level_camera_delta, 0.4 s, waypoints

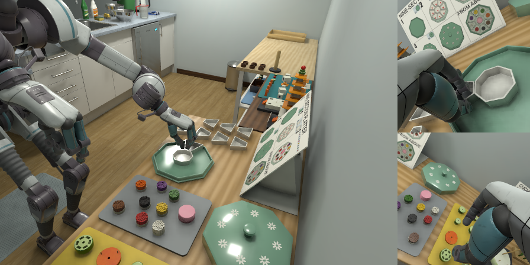R -280 363 450, 0 100 0, 92 0 -40, 28, tips 21 25 153, 22 91 155, 9 54 93. L -27 613 834, 19 98 -1, -97 19 13, 0, tips 23 -47 153, 34 -68 154, 12 -65 154. Base. Camera 647, 3 55 84, 100 -5 0

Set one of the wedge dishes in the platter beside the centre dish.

R500500500500500500499t500500500i499500500m500500500 L500495500500500500504t500503500i500496500m500496500 B500500500
